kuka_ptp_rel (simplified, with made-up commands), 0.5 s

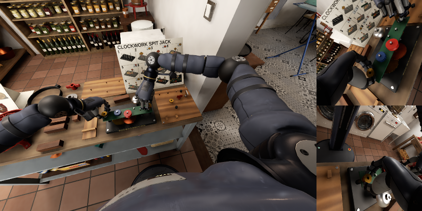R joints 80 30 -90 86 119 -80 -86, 461 -68 924, 0 0 -100, -74 67 0, 21, tips 14 28 124, 24 64 125, 7 64 125, -10 40 59, -21 40 54. L joints 61 59 -72 123 57 -59 29, 472 161 924, 0 1 -100, -79 61 1, 21, tips 15 -28 124, 23 -64 125, 6 -65 125, -9 -40 60, -21 -40 54. Torso joints 702. Base. Camera 119 -21 1403, 55 -16 -82, -28 -96 0

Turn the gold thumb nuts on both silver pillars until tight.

R: PTP_REL {A1 3.77, A2 12.68, A3 -7.15, A4 19.83, A5 -18.45, A6 30.99, A7 52.69}
R: GRIP(6.2)
R: SET_thumb({thumb_x 1.1, thumb_y -1.2, thumb_z 0.6})
R: SET_ring({ring_x -0.4, ring_y 1.3, ring_z -2.2})
R: SET_little({little_x -0.2, little_y 0.6, little_z -1.1})
L: PTP_REL {A1 3.71, A2 -4.25, A3 -0.11, A4 -16.37, A5 39.30, A6 -4.17, A7 -65.50}
L: GRIP(5.9)
L: SET_ring({ring_x -0.4, ring_y -1.2, ring_z -2.2})
L: SET_little({little_x -0.5, little_y -1.4, little_z -1.9})
